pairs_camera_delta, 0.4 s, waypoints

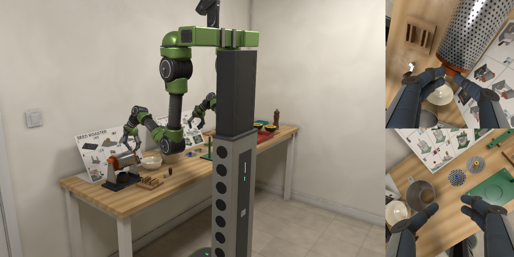R 14 -13 2152, -24 80 55, 92 1 38, 41, tips 0 -30 145, 12 29 147, -12 29 147. L -359 122 1867, 5 96 26, -96 -3 29, 15, tips 0 16 145, 12 -16 147, -12 -16 147. Base. Camera 1560, 0 -97 -24

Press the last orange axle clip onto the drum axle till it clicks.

R: position x=+0 y=+0 z=+0 grip=+1 thumb thumb_x=+0 thumb_y=+0 thumb_z=+0 index index_x=+0 index_y=+0 index_z=+0 middle middle_x=+0 middle_y=+0 middle_z=+0 | L: position x=+2 y=+15 z=+3 rotation rx=-0.1 ry=+0.2 rz=-0.5 grip=+3 thumb thumb_x=+0 thumb_y=+3 thumb_z=+1 index index_x=+0 index_y=+0 index_z=+0 middle middle_x=+0 middle_y=+0 middle_z=+0 | base forward=+0 left=+0 turn_left=+0.0
